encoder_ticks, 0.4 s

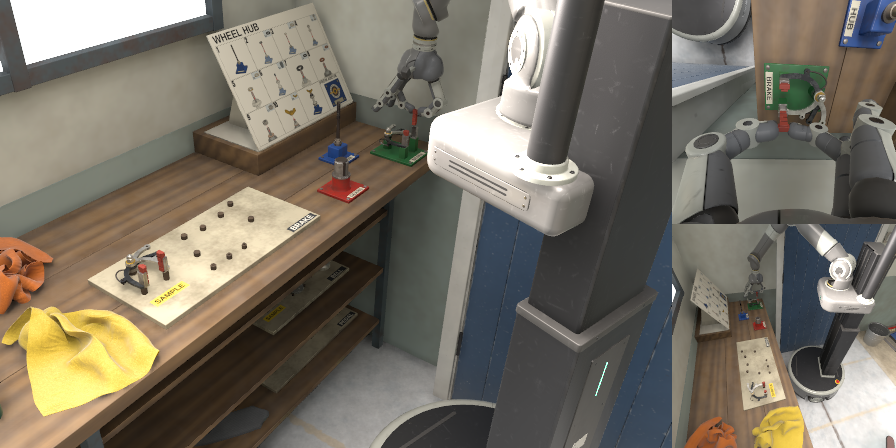R joints 32 53 7 88 -18 44 -51, 614 -274 119, 3 1 -100, 95 30 3, 9, tips 0 -18 157, 30 103 173, 0 14 159, -30 95 176. Torso joints 912. Base. Camera -490 849 768, 66 -52 -54, -61 -80 2
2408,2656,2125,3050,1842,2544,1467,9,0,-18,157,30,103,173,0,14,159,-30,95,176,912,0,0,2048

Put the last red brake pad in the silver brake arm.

2410,2663,2126,3043,1840,2544,1461,0,0,-12,154,30,108,170,0,5,154,-30,96,176,912,0,0,2048
